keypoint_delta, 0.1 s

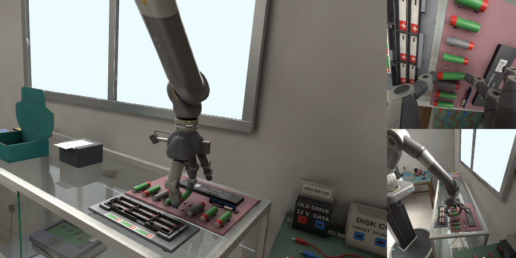R -2 307 682, 3 100 6, 39 -7 92, 61, tips 0 -44 176, 30 116 164, 0 40 178, -30 116 164. Base. Camera 352, 2 19 98, 100 -8 0

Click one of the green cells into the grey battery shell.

R487482486521499510471501493t500504500i500492505m500494499r500492505 B500500500
